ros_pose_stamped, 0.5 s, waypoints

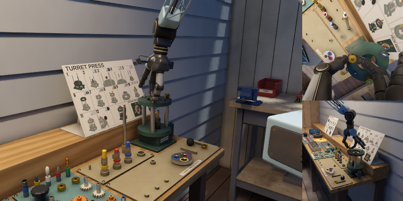R 864 58 242, 4 13 -99, 97 -23 1, 22, tips 0 -24 177, 30 126 155, 0 21 178, -30 126 155. Camera -99 604 488, 85 -47 -24, -48 -88 2
pose: {position: {x: 0.8635, y: 0.0579, z: 0.2419}, orientation: {x: -0.781, y: -0.620, z: -0.058, w: 0.039}}
gripper: {position: 0.0218}
thumb: {thumb_x: 0.0000, thumb_y: -0.0241, thumb_z: 0.1770}
index: {index_x: 0.0303, index_y: 0.1263, index_z: 0.1552}
middle: {middle_x: 0.0000, middle_y: 0.0211, middle_z: 0.1784}
ring: {ring_x: -0.0303, ring_y: 0.1263, ring_z: 0.1552}

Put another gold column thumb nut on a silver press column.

pose: {position: {x: 0.8618, y: 0.0580, z: 0.2407}, orientation: {x: -0.973, y: -0.218, z: -0.070, w: 0.008}}
gripper: {position: 0.0076}
thumb: {thumb_x: 0.0000, thumb_y: -0.0194, thumb_z: 0.1756}
index: {index_x: 0.0303, index_y: 0.1266, index_z: 0.1550}
middle: {middle_x: 0.0000, middle_y: 0.0130, middle_z: 0.1757}
ring: {ring_x: -0.0303, ring_y: 0.1263, ring_z: 0.1551}
